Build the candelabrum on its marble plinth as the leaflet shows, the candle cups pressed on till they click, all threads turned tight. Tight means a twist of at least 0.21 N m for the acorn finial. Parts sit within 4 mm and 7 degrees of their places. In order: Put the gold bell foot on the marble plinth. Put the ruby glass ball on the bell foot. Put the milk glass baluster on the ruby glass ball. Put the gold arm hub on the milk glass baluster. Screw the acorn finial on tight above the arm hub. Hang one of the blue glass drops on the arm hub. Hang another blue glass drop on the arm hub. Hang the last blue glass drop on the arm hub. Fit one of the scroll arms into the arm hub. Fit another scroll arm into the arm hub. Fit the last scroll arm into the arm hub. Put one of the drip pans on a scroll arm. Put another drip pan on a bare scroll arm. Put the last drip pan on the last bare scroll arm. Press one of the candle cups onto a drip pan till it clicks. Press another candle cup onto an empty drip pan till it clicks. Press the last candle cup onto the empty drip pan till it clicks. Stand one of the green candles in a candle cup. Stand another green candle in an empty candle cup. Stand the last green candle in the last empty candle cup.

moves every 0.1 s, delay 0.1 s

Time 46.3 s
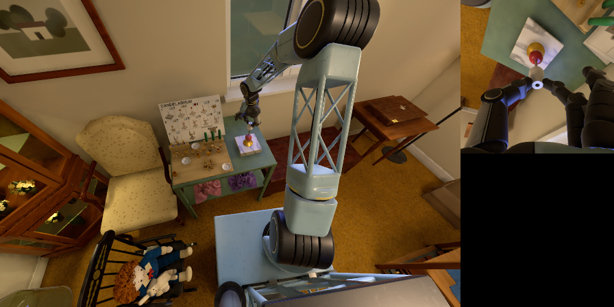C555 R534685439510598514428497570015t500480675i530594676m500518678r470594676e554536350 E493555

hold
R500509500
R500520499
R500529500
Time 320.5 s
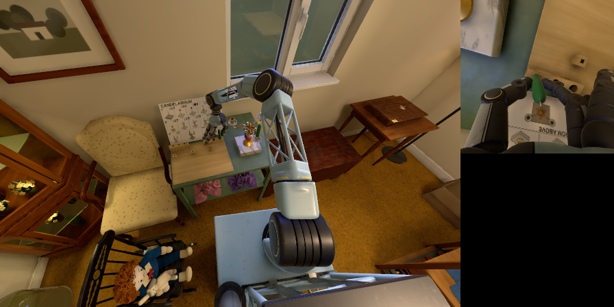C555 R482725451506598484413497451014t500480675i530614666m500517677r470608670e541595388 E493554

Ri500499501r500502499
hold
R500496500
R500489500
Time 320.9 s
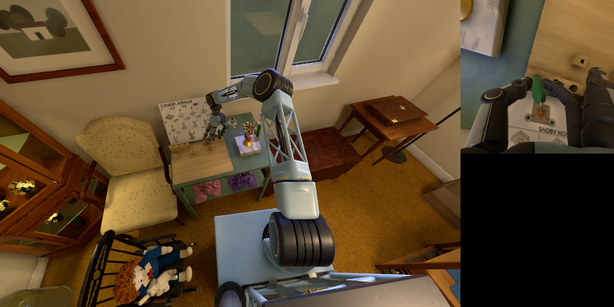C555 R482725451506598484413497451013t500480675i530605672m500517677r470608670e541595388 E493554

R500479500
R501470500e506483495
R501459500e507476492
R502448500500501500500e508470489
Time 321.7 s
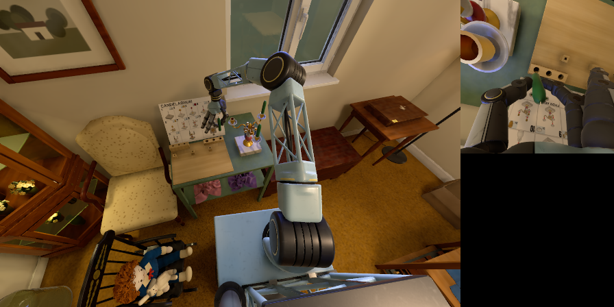C555 R483695451506599485412498452013t500480675i530607671m500517677r470608670e546577381 E493554

R517438497499501500500
R524441495
R534453493
R540467491
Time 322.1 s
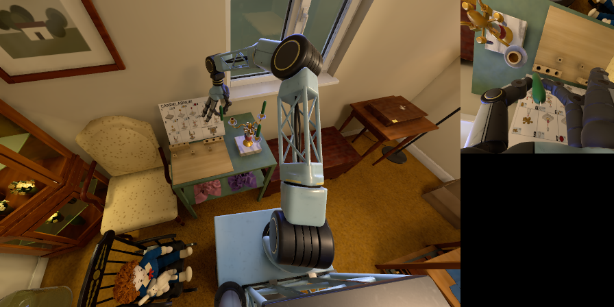C555 R490670449505599485412497453013t500480675i530607671m500517677r470608670e552563374 E493554

R538485492
R527498495
R513505497
R504506499
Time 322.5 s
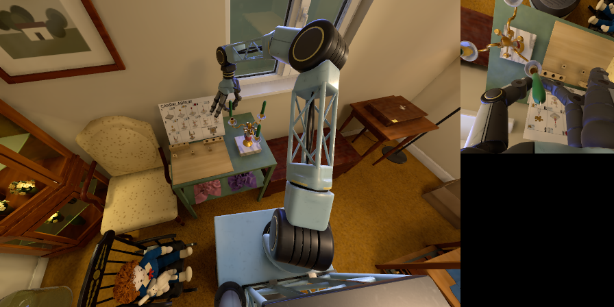C555 R503662447505599484412497453013t500480675i530607671m500517677r470608670e560554367 E493554

hold
hold
R500501500
hold
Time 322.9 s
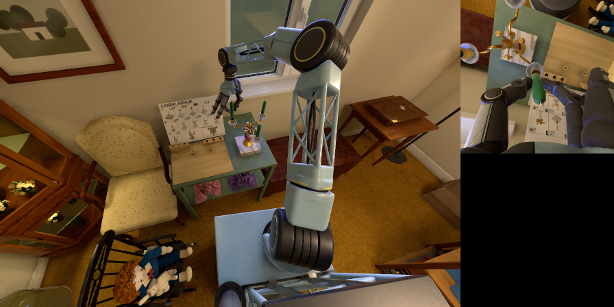C555 R504663446506599484412497453013t500480675i530607671m500517677r470608670e561555367 E493554

hold
hold
R501500499
R501502498
R501504499499500500500
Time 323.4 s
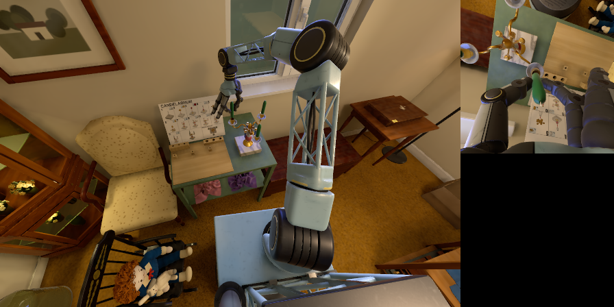C555 R504664446506599484412497453013t500480675i530607671m500517677r470608670e561555367 E493554

R501505499
R501505500
R501505500
R500504500
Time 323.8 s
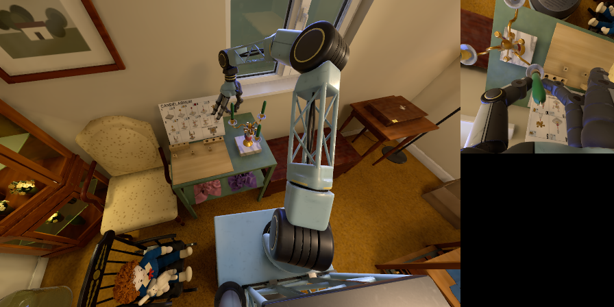C555 R505666445506598483412497453013t500480675i530607671m500517677r470608670e561556368 E493554

R500504500
R500504500
R500504499
R500503500
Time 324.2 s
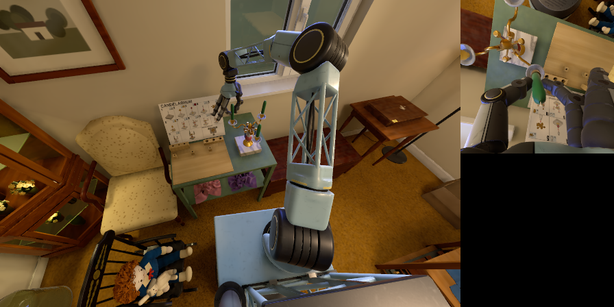C555 R505667446506598483412497453013t500480675i530607671m500517677r470608670e561556368 E493554

hold
hold
hold
R500505500
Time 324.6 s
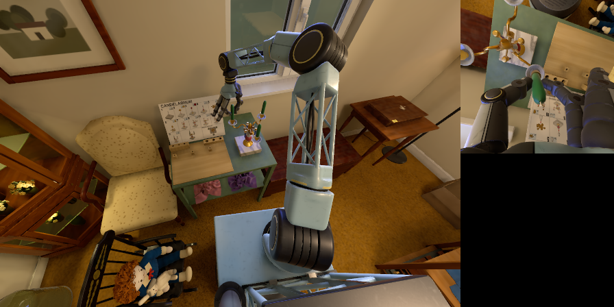C555 R505668446506598483412497453013t500480675i530607671m500517677r470608670e561557369 E493554

R501509499
R501512499e503506504
R500510500e503506503
R500507500
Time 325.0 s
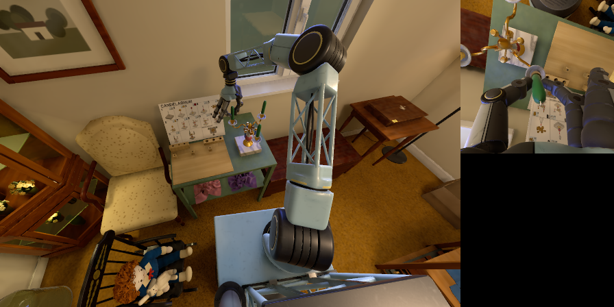C555 R505672445506598483412497453013t500480675i530607671m500517677r470608670e562558369 E493554

hold
hold
Rt500513495i500501499m500479491
Rt500505499i500501500m500492498
Rt500499500m500500501
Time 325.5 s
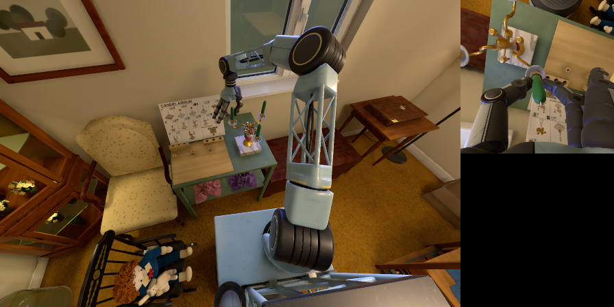C555 R505672446506598483412497453013t500480675i530607671m500517677r470608670e562559370 E493554

Ri500501499m500501500
hold
Rt500499500m500500499
Rt500497500m500502499
hold
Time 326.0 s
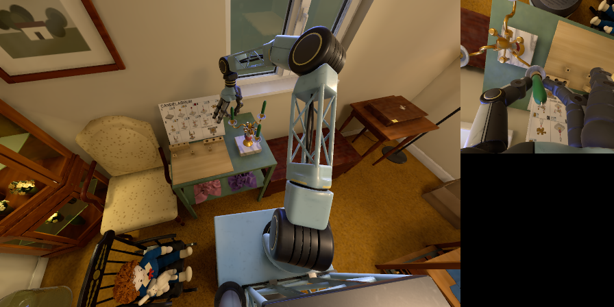C555 R505673446506598483412497453018t500479675i530607671m500520678r470608670e562559370 E493554

Rt500497500
Rt500499500i500506496m500502500r500505496
Rt500499500i500512492r500509494
Ri500513490m500501501r500509493
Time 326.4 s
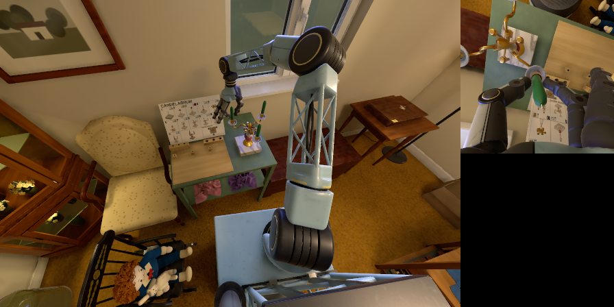C555 R505673446506598483412497453022t500476676i530607670m500522677r470609670e562559370 E493554

Ri500511491r500511491
Rt500499500i500508493r500509493
hold
Rr500503497
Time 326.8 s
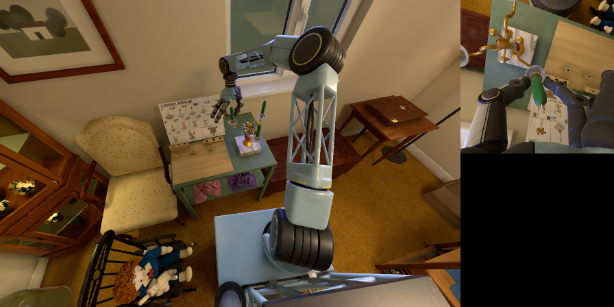C555 R505673446506598483412497453024t500475676i530621660m500523678r470621660e562559370 E493554

R500494500t500496500i500502499m500504500r500501499
R500484500t500494500m500506500
R500474500r500501499
R500468500t500497500
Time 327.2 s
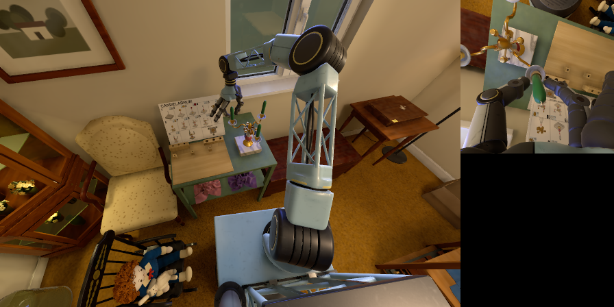C555 R505670445506598483412497453030t500472676i530625657m500525678r470624657e562558369 E493554

R501466500
R501466498
R503468488
R506469473
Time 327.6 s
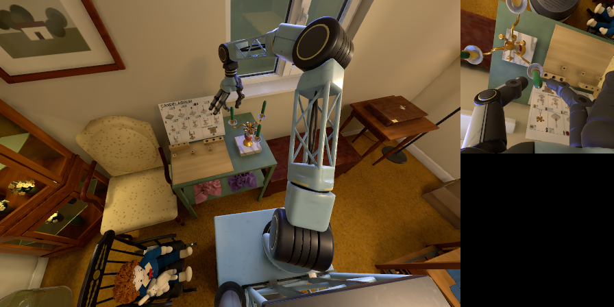C555 R505657445505598483412497453036t500470676i530625657m500529678r470624657e562552365 E493554

R510471457e514464465
R513473447e516460457
R513478447e514463456
R512485451e510468459
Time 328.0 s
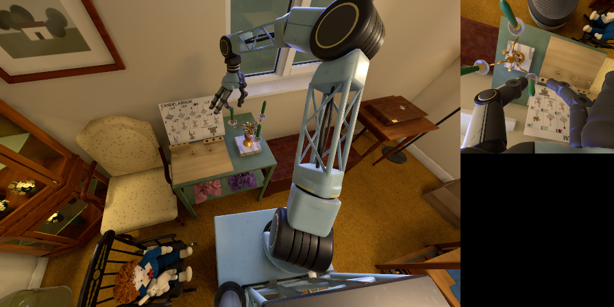C555 R509646431506599484412497453036t500470676i530625657m500529678r470624657e566539352 E493554

R509493462e507478470
R506502476e504489484
R502507489e502498496
R501507497e501501501
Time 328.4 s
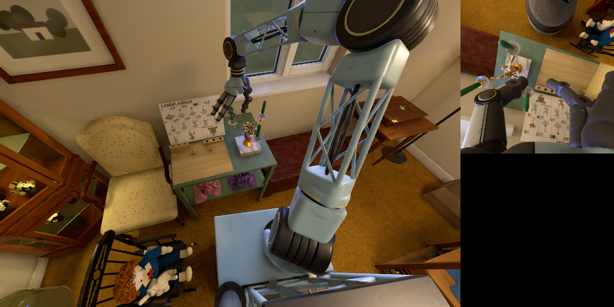C555 R512642415506599484412497453036t500470676i530625657m500529678r470625657e569529339 E493554

Re501502502
R500501500
R500501500
hold
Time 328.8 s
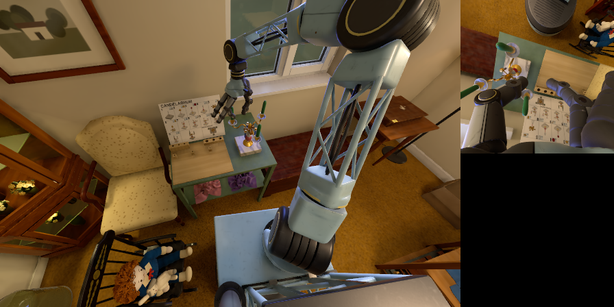C555 R512644414506598483412497453036t500470676i530625657m500529678r470625657e569529339 E493554

hold
hold
hold
hold
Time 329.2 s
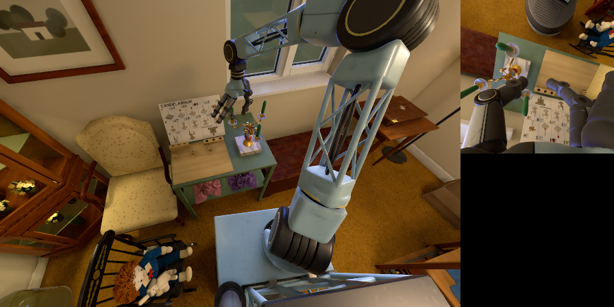C555 R512644414506598483412497453036t500470676i530625657m500529678r470625657e569529339 E493554

hold
hold
hold
hold
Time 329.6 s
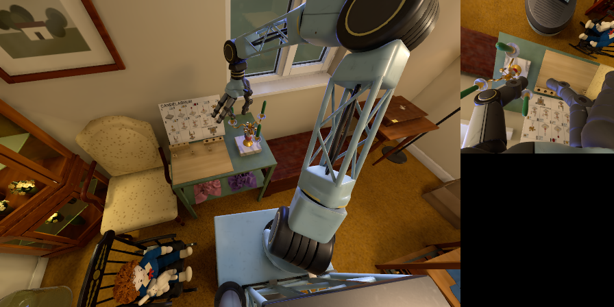C555 R512644414506598483412497453036t500470676i530625657m500529678r470625657e569529339 E493554

done
